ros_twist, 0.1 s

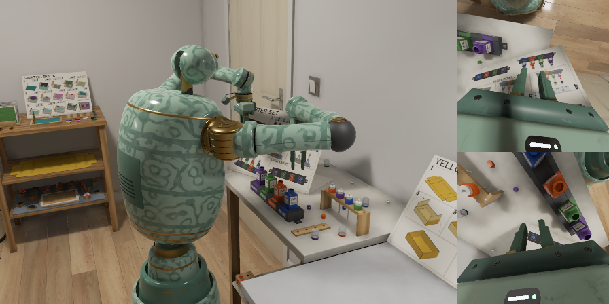R 425 -196 137, 1 0 -100, -76 65 -1, 24. L 423 111 203, 0 -1 -100, 32 95 -1, 24. Base. Camera -589 -1201 691, 55 77 -33, 81 -59 -3

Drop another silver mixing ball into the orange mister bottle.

right_twist: {linear: {x: 0.000, y: 0.000, z: 0.000}, angular: {x: 0.00, y: 0.00, z: 0.00}}
right_gripper: {position: 0.024}
left_twist: {linear: {x: -0.004, y: 0.000, z: 0.003}, angular: {x: 0.00, y: 0.00, z: 0.00}}
left_gripper: {position: 0.024}
cmd_vel: {linear: {x: 0.000, y: 0.000}, angular: {z: 0.00}}
